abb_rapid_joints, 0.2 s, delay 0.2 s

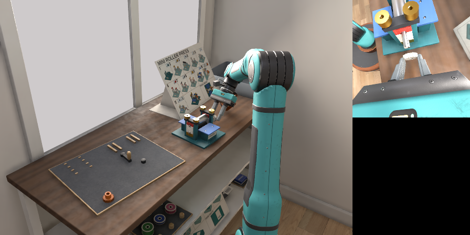R joints 66 10 105 25 95 37, 372 -481 43, 19 60 -78, 95 -31 0, 32. Camera 32 795 740, 34 -81 -47, -92 -39 2
MoveAbsJ [66.5,10.5,105.1,24.7,94.8,36.9], vmax, fine, tool0;
g_MoveTo 31.9;

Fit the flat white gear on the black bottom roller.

MoveAbsJ [65.4,9.4,106.6,24.9,94.4,37.2], vmax, fine, tool0;
g_MoveTo 0.0;
